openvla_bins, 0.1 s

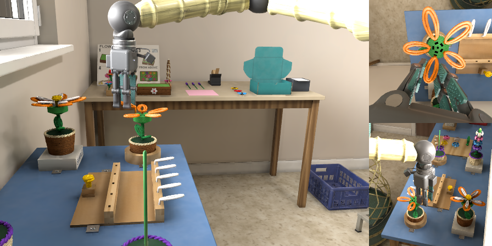R -174 -66 968, -5 96 28, -18 27 -95, 29. Camera 377, 2 -96 -27

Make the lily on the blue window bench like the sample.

128 129 128 128 128 128 32
